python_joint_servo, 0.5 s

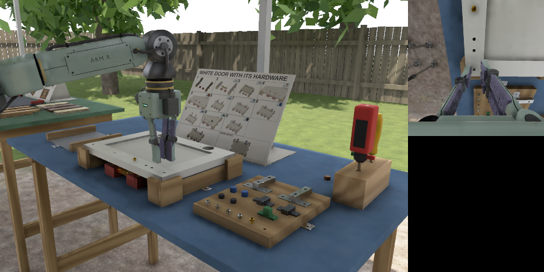R joints -58 100 81 77 -98 -100 69, 787 184 109, 0 0 -100, 100 0 0, 19. Torso joints 616. Base. Camera 299 -438 360, 69 68 -26, 70 -71 0
arm.servo_j([-1.005, 1.752, 1.422, 1.350, -1.714, -1.752, 1.197])
arm.gripper.move(0.019)
torso.move(0.616)
base.move(0.000, 0.000, 0.000)

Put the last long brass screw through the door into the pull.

arm.servo_j([-0.862, 1.725, 1.433, 1.465, -1.713, -1.721, 0.945])
